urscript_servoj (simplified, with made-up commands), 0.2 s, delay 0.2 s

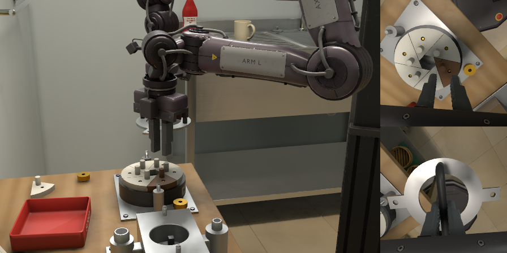R joints 73 12 -102 87 -73 -16 -16, 408 1 140, 0 0 -100, 0 -100 0, 11. L joints -24 10 -11 120 44 -96 41, 314 238 122, 0 0 -100, -94 33 0, 21. Torso joints 859. Base. Camera -59 1099 490, 32 -89 -32, -94 -34 0
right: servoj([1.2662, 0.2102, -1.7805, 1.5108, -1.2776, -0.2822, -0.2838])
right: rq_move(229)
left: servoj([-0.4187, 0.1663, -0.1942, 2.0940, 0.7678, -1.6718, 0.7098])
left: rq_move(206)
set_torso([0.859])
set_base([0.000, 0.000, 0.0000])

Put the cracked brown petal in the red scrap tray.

right: servoj([1.2679, 0.2103, -1.7791, 1.5127, -1.2803, -0.2815, -0.2819])
right: rq_move(255)
left: servoj([-0.4191, 0.1649, -0.1934, 2.0940, 0.7679, -1.6704, 0.7086])
set_base([0.000, 0.000, -0.0165])
